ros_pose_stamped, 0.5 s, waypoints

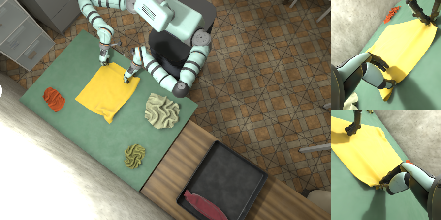R 533 -205 21, 5 1 -100, 98 18 5, 0, tips 11 31 104, 18 40 105, 6 42 105. L 527 -29 21, 5 -1 -100, -98 17 -5, 37, tips 13 -14 104, 18 -64 105, 3 -64 105. Base. Camera 817 447 1245, -20 -15 -97, -57 82 -1
right_pose: {position: {x: 0.5330, y: -0.2048, z: 0.0206}, orientation: {x: 0.642, y: 0.767, z: 0.020, w: 0.018}}
right_gripper: {position: 0.0000}
right_thumb: {thumb_x: 0.0114, thumb_y: 0.0312, thumb_z: 0.1038}
right_index: {index_x: 0.0179, index_y: 0.0403, index_z: 0.1049}
right_middle: {middle_x: 0.0059, middle_y: 0.0416, middle_z: 0.1045}
left_pose: {position: {x: 0.5266, y: -0.0295, z: 0.0206}, orientation: {x: -0.645, y: 0.764, z: -0.020, w: 0.015}}
left_gripper: {position: 0.0368}
left_thumb: {thumb_x: 0.0127, thumb_y: -0.0144, thumb_z: 0.1045}
left_index: {index_x: 0.0175, index_y: -0.0637, index_z: 0.1050}
left_middle: {middle_x: 0.0032, middle_y: -0.0639, middle_z: 0.1051}
base: {forward: 0.0000, left: 0.0000, turn_left: 0.000}

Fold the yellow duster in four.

right_thumb: {thumb_x: 0.0175, thumb_y: 0.0632, thumb_z: 0.0861}
right_index: {index_x: 0.0147, index_y: 0.0177, index_z: 0.0917}
right_middle: {middle_x: 0.0039, middle_y: 0.0314, middle_z: 0.0984}
left_pose: {position: {x: 0.5372, y: -0.0259, z: 0.0553}, orientation: {x: -0.628, y: 0.778, z: -0.015, w: 0.011}}
left_thumb: {thumb_x: 0.0130, thumb_y: -0.0140, thumb_z: 0.1043}
left_index: {index_x: 0.0178, index_y: -0.0643, index_z: 0.1050}
left_middle: {middle_x: 0.0033, middle_y: -0.0640, middle_z: 0.1050}
base: {forward: 0.0000, left: -0.0002, turn_left: 0.000}
